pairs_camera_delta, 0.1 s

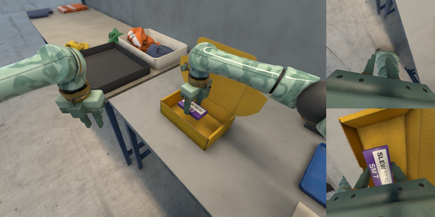R 116 -4 587, 0 70 71, 77 -46 45, 57. L -221 48 478, 0 70 72, 100 -1 0, 28. Base. Head 0 46. Camera 515, 0 -70 -72

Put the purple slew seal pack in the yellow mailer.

R: position x=+6 y=+31 z=+43 rotation rx=+0.2 ry=+0.0 rz=+0.1 grip=-5 | L: position x=+0 y=+0 z=+0 | base forward=+0 left=+0 turn_left=+0.0
